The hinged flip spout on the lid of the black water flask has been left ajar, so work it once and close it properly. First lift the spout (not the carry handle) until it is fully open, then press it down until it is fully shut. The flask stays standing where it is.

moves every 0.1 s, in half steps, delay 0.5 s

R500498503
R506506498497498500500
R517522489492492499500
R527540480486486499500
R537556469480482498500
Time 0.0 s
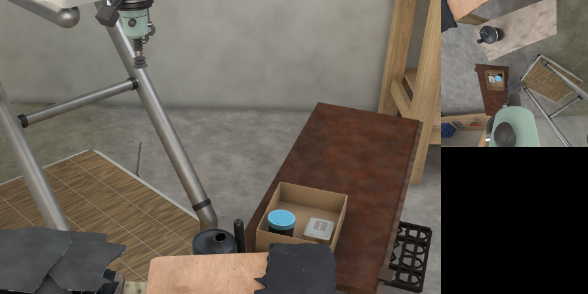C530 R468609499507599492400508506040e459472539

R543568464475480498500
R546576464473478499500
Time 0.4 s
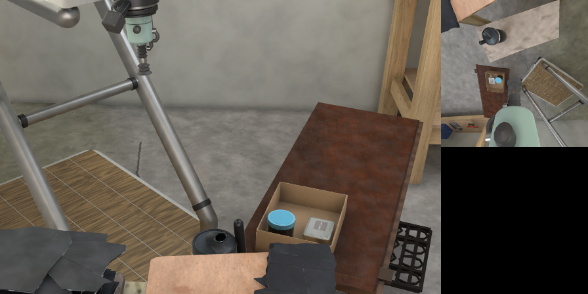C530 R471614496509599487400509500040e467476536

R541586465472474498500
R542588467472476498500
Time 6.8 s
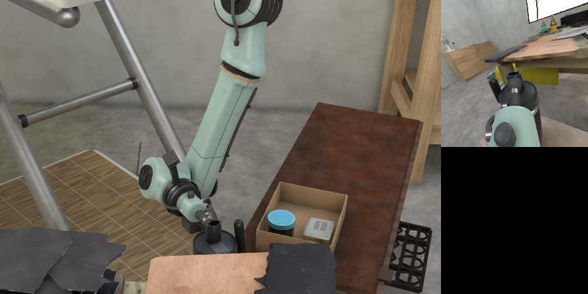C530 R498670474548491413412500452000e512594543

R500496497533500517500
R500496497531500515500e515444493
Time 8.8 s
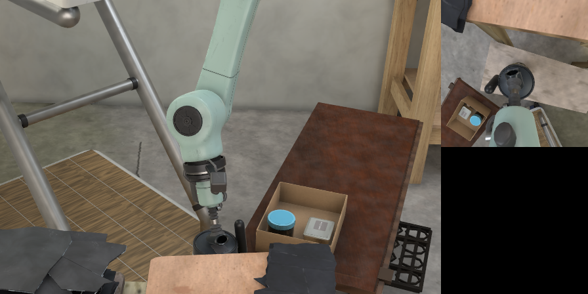C530 R500671470516595471412500452000e508540525

R497504500530500514500
R497504505526500512500
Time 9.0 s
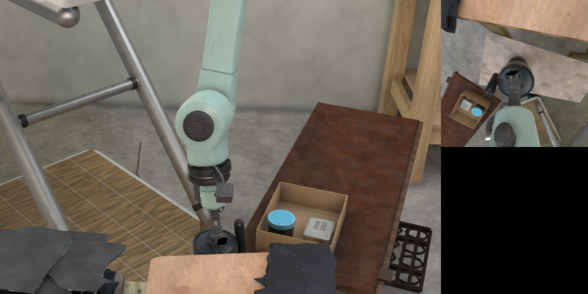C530 R500671470511597480412500452000e503538522

R498502507522500510500
R498502507516500507500
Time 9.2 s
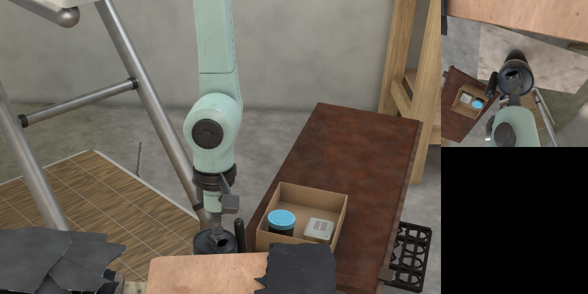C530 R501672470502600494412499452000e479536508

R497502505510500505500
hold
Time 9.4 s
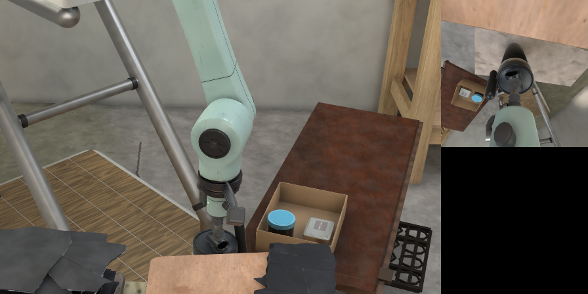C530 R501672469497600505412499452000e468541504

hold
R498502504501500502530
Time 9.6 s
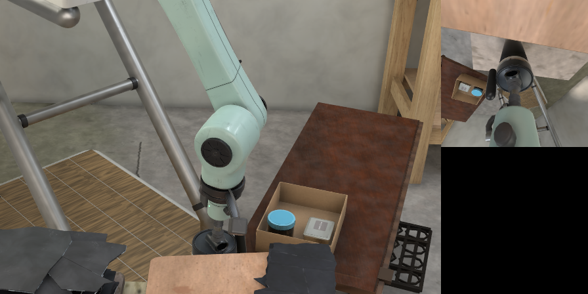C530 R500672470494599511412500452000e466544503

hold
hold
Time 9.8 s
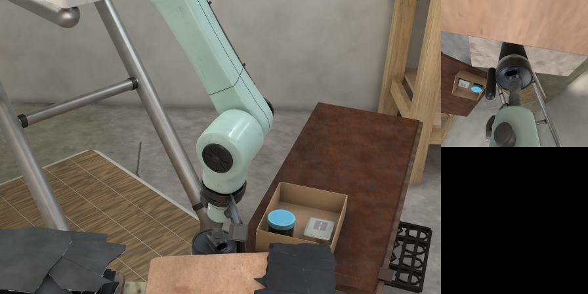C530 R500672470492598516412500452000e464547502

hold
hold
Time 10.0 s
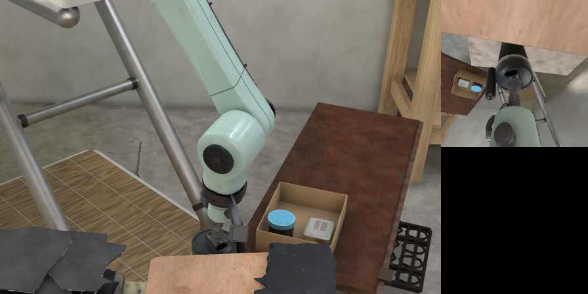C530 R500672470491598516412500452000e464547502

hold
R501498504
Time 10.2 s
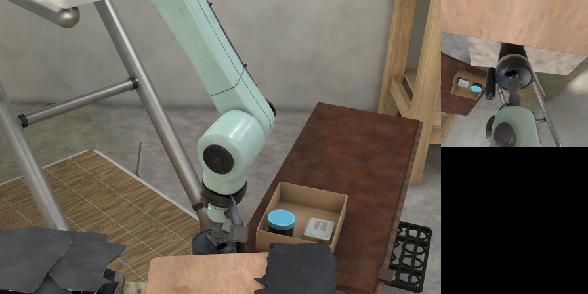C530 R500672470491598516412500452000e464547502

hold
R501496502
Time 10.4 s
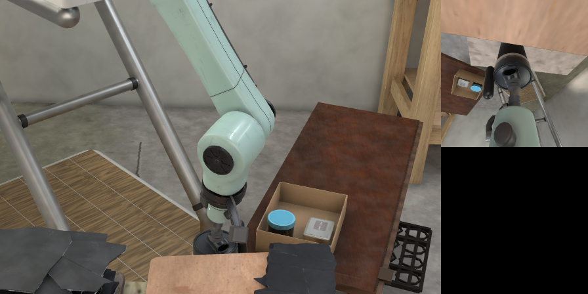C530 R500672470491598517412500452040e464547502

R501492502
R500490503499500498500
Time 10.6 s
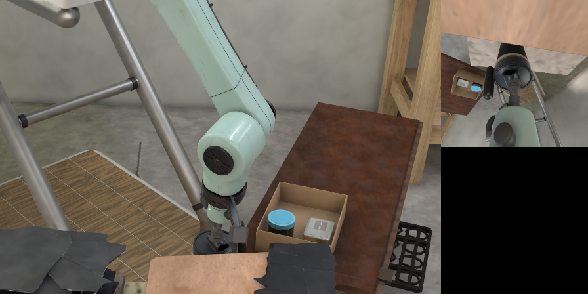C530 R500673470491598517412500452040e464547502

R498486501492500496500
R498478501486500493500
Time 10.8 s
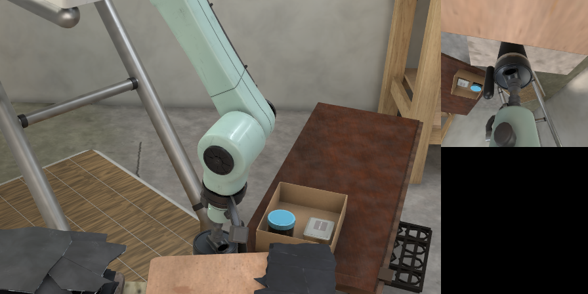C530 R500672470491598517412500452040e464547502

R501470504481500490500
R498466504474500488500
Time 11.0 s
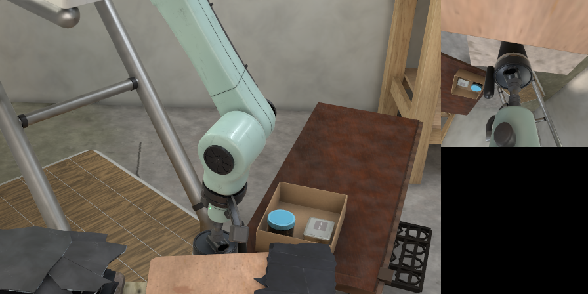C530 R500672470491598517412500452040e464547502

R495464510471500485500
R493466516470500483500
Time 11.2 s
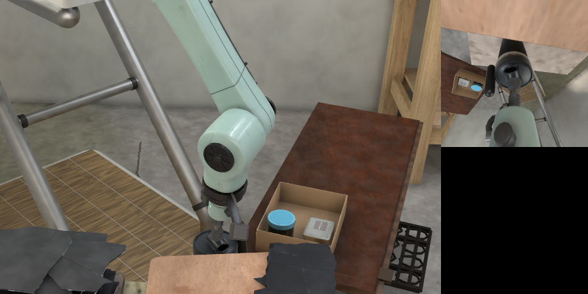C530 R500671470491598516412500452040e464546502

R493466519473500484500e674458594
R494462518473500484500e667490605
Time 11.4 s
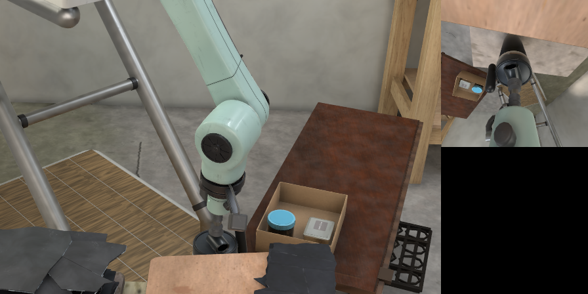C530 R500668470496600508412500452040e466538504

R490464516470500483500e637514596
R488466520467500483500e608526587
